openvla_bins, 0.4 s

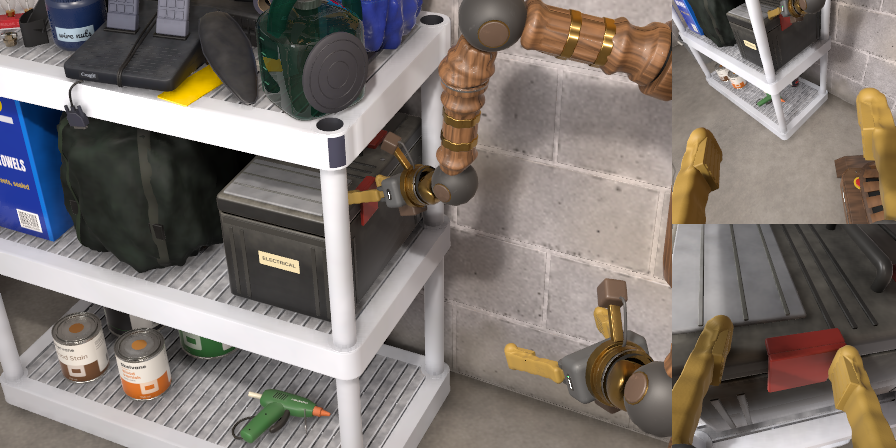R 50 -56 1893, -64 4 77, 72 -30 62, 73. L 253 130 1265, -28 -18 94, 92 -34 21, 100. Camera 1746, -6 -82 -57

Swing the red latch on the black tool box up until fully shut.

132 120 119 120 136 143 255 128 128 128 128 128 128 255
